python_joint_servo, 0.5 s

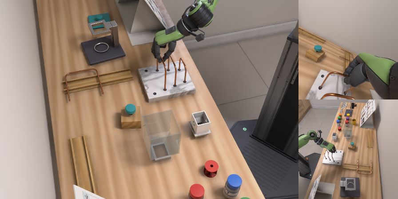R joints -18 46 114 -72 77, 403 -438 138, 13 -8 -99, 62 -77 15, 0, tips 15 38 124, 24 52 126, 7 54 126, -10 41 61. Torso joints 892. Base. Camera 1221 157 1067, -51 -41 -76, -62 78 0
arm.servo_j([-0.320, 0.802, 1.992, -1.252, 1.341])
arm.gripper.move(0.000)
arm.move_thumb(0.015, 0.038, 0.124)
arm.move_index(0.024, 0.052, 0.126)
arm.move_middle(0.007, 0.054, 0.126)
arm.move_ring(-0.010, 0.041, 0.061)
torso.move(0.892)
base.move(0.000, 0.000, 0.000)

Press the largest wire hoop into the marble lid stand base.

arm.servo_j([-0.315, 0.790, 1.982, -1.246, 1.330])
arm.gripper.move(0.016)
arm.move_thumb(0.015, 0.032, 0.124)
arm.move_index(0.024, 0.062, 0.125)
arm.move_middle(0.007, 0.062, 0.125)
arm.move_ring(-0.010, 0.040, 0.065)
